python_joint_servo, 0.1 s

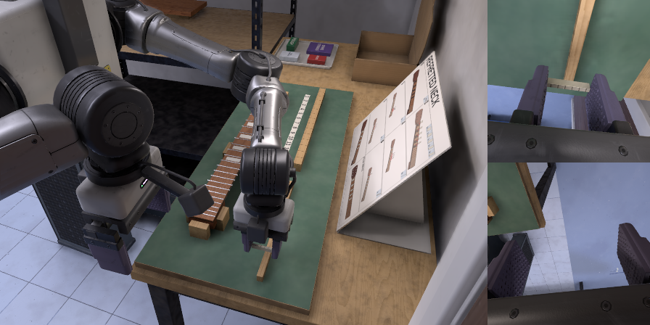R joints 117 68 -101 129 -74 94 -119, 380 -301 275, 0 0 -100, 0 -100 0, 94. L joints 76 -2 -86 76 75 -91 -14, 503 -124 83, 0 0 -100, 100 -3 0, 42. Torso joints 336. Base. Camera 606 -572 638, -23 75 -62, 96 29 -1
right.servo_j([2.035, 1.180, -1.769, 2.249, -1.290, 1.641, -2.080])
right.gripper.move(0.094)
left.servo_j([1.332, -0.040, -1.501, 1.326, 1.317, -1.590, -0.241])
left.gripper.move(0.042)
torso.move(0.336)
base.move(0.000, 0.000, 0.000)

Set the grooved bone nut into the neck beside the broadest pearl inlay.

right.servo_j([2.036, 1.180, -1.769, 2.249, -1.288, 1.643, -2.080])
left.servo_j([1.345, 0.106, -1.495, 1.527, 1.346, -1.615, -0.189])
left.gripper.move(0.031)
